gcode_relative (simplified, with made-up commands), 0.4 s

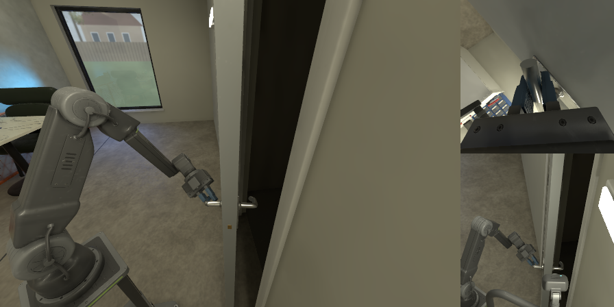R 366 -161 978, -11 -87 -47, 74 -39 54, 16. Camera 92 -447 1409, 69 51 -52, 59 -80 0

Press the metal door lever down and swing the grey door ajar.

G91 G1 X-17.5 Y55.0 Z14.0 A7.8 B-11.9 C-5.8 S11.2
